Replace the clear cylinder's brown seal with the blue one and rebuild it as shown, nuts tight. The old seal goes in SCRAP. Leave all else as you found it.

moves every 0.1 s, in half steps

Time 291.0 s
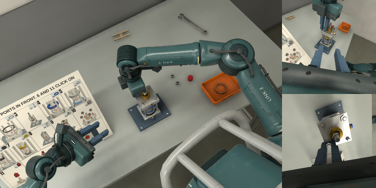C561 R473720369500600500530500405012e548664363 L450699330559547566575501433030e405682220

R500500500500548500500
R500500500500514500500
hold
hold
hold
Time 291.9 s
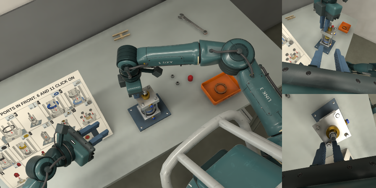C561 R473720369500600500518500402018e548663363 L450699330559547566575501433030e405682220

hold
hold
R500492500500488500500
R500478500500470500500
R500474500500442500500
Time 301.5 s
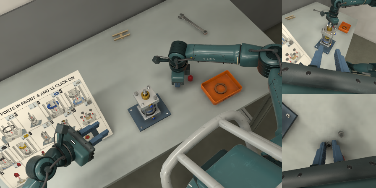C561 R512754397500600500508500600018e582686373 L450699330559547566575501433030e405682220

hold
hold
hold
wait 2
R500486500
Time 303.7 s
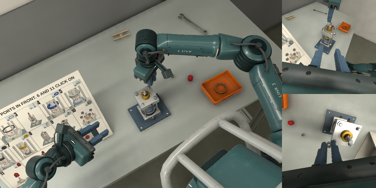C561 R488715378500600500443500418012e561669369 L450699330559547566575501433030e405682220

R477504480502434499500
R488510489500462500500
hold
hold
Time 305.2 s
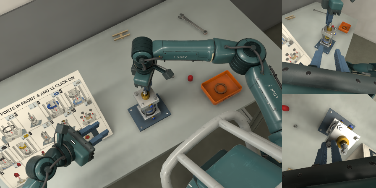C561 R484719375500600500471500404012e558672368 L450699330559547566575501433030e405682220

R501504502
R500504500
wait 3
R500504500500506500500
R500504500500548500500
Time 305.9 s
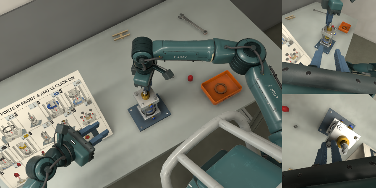C561 R484719375500600500470500405012e558672368 L450699330559547566575501433030e405682220

R500504500500592500500
R500504500498618501500
R500504500498622501500e502490499
R500504500498622501500
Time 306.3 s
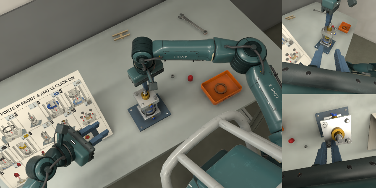C561 R484719375500600500409500459012e559671368 L450699330559547566575501433030e405682220

R500502500500624500500
R500502500500624500500
R500502500498622501500
R500502500498622501500
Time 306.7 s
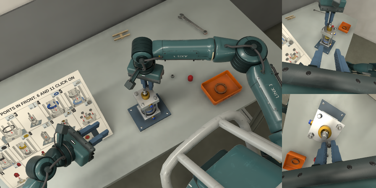C561 R484719375500600500410500544012e559669368 L450699330559547566575501433030e405682220

R500502500498622501500
R500502500500622500500
R500502500500622500500
R501502502500622500500e501486497
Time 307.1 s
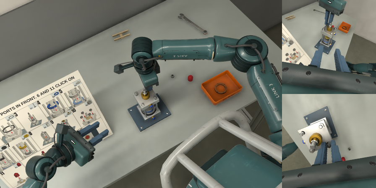C561 R484719375500600500466500594012e559668368 L450699330559547566575501433030e405682220

R499502503498622501500
R501502502498622501500
R501502502500622500500
R500500500500622500500
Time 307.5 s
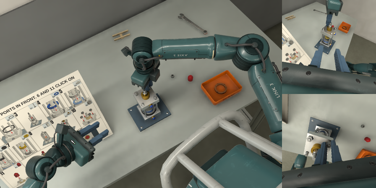C561 R484719375500600500550500586012e559665367 L450699330559547566575501433030e405682220

R500500500500622500500
R500500500500620500500
R501500502500620500500
R501500502498622501500e496480495
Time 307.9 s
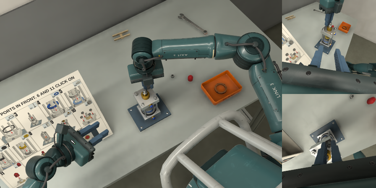C561 R484719375500600500600500507012e559663367 L450699330559547566575501433030e405682220

R500500500498624501500
R500500500500622500500
R500500500500614500500
R500500500500572500500
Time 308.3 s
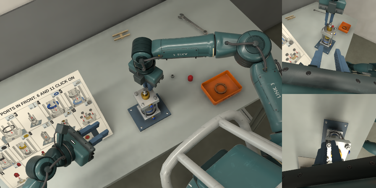C561 R484719375500600500573500431012e559660366 L450699330559547566575501433030e405682220

R498500501500528500500
hold
hold
R501500502500500500515
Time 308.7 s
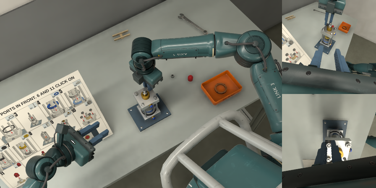C561 R484719375500600500569500428012e558659366 L450699330559547566575501433030e405682220

R501500502500500500506
hold
hold
R499498498500492500500
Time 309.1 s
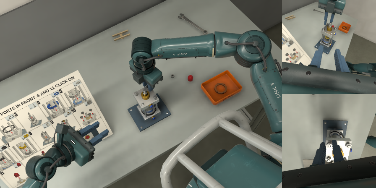C561 R484719375500600500569500428018e558659366 L450699330559547566575501433030e405682220

R499488498500452500500
R500478500500406500500
R501482502500384500500
R500492500500380500500
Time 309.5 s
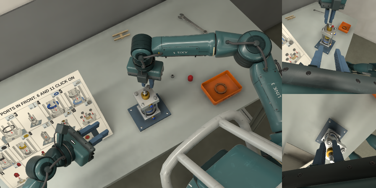C561 R484716375500600500599500484018e559660366 L450699330559547566575501433030e405682220

R500500500500380500500
R500500500502382499500
R500500500502380499500
R500500500502380499500
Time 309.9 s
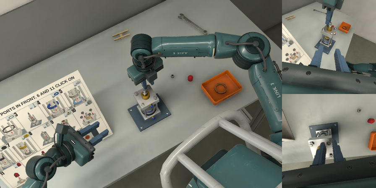C561 R484716375500600500577500564018e559663367 L450699330559547566575501433030e405682220

R500502500500380500500
R500500500500380500500
R500500500500380500500
R500500500500380500500
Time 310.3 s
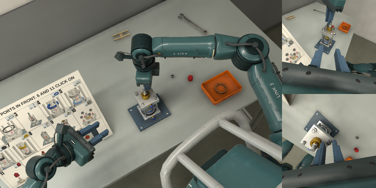C561 R484716375500600500501500600018e559666367 L450699330559547566575501433030e405682220

R500502500502380499500
R500500500502382499500
R500500500500382500500e500502500
R498500501500382500500
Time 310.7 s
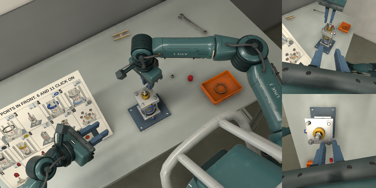C561 R484716375500600500426500567018e559667368 L450699330559547566575500433030e405682220

R500500500500380500500
R500500500500380500500
R500500500500380500500
R500500500502380499500
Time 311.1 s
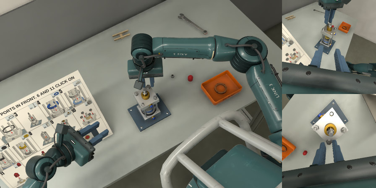C561 R484716375500600500401500487018e558669368 L450699330559547566575501433030e405682220

R500500500502380499500
R500500500502382499500
R500500500500380500500
R500502500500386500500
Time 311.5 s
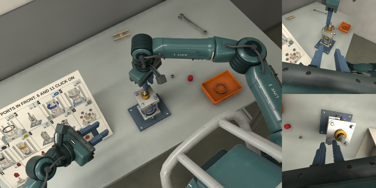C561 R484716375500600500436500423018e558670368 L450699330559547566575501433030e405682220

R500512500500418500500
R500522500500456500500
R500520500500482500500
hold
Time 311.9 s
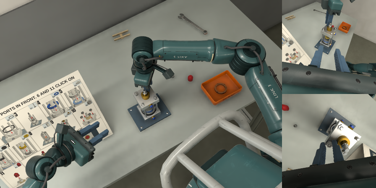C561 R484719375500600500472500404018e558673369 L450699330559547566575501433030e405682220

hold
hold
R500498500500500500482
hold
hold
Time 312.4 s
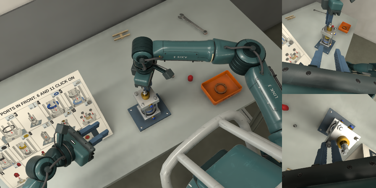C561 R484719375500600500472500404013e558673369 L450699330559547566575501433030e405682220

R501500502
R501500502500526500500
R501500502500572500500
R500500500500608500500e504488499
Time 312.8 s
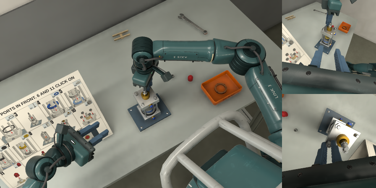C561 R484719375500600500451500413012e558673369 L450699330559547566575501433030e405682220

R500500500500620500500
R500500500500624500500
R500500500498622501500
R500500500498622501500
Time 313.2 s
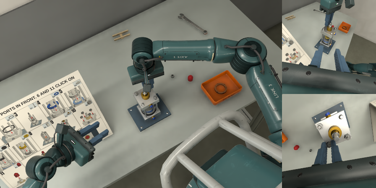C561 R484719375500600500402500480012e559671368 L450699330559547566575501433030e405682220

R500500500498622501500
R500500500498622501500
R500500500498622501500
R500500500500622500500
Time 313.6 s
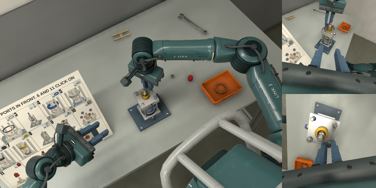C561 R484719375500600500422500563012e559670368 L450699330559547566575501433030e405682220

R500500500500622500500
R498500501500622500500e501488497
R498500501498622501500
R498500501498622501500
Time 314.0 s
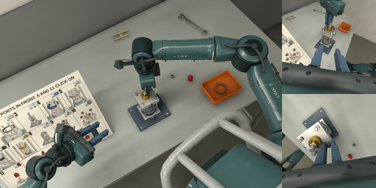C561 R484719375500600500487500599012e559668368 L450699330559547566575501433030e405682220

R498500501498622501500
R498500501500622500500
R498500501500622500500
R499500503500622500500e501484496
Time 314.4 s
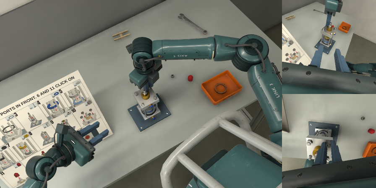C561 R484720375500600500576500566012e559666368 L450699330559547566575501433030e405682220

R499500503500620500500
R499500503500622500500
R499500503500622500500
R499500503500622500500
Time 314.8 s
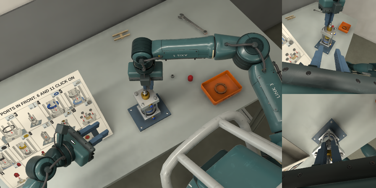C561 R484720375500600500600500495012e559664367 L450699330559547566575501433030e405682220

R499500503501622502500
R499500503501596502500
R501500502500550500500
R501500502500514500500
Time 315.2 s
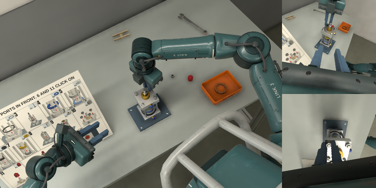C561 R484720375500600500569500428012e559662366 L450699330559547566575501433030e405682220

hold
hold
R501500502500500500514
R501500502500500500506
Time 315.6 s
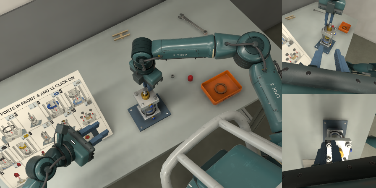C561 R484720375500600500569500427017e559662366 L450699330559547566575501433030e405682220

R500500500
hold
R499492498500474500500
R500480500500426500500
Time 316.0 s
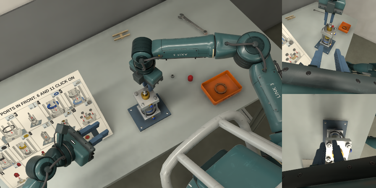C561 R484719375500600500573500432018e559662366 L450699330559547566575501433030e405682220

R500476500500392500500
R500486500500382500500
R500498500502382499500
R500500500502380499500
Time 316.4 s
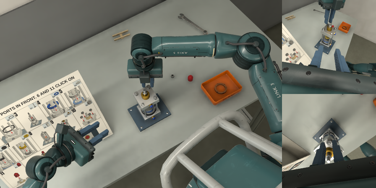C561 R484716375500600500600500505018e559663367 L450699330559547566575501433030e405682220

R500500500500380500500
R500500500500380500500e503504501
R500500500503380501500
R500500500503382501500
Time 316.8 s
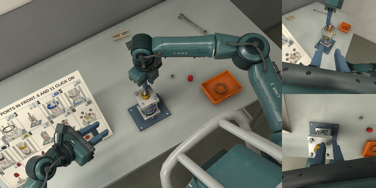C561 R484716375500600500561500579018e559665367 L450699330559547566575501433030e405682220

R500502500500380500500
R500502500499382498500
R498500501502380499500
R500498500502380499500
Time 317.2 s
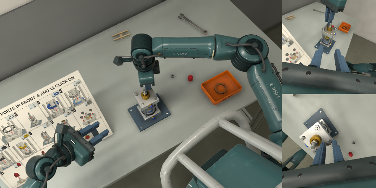C561 R484716375500600500480500598018e559667368 L450699330559547566575500433030e405682220

R500500500500380500500
R500500500500382500500
R500502500500382500500
R500500500502380499500
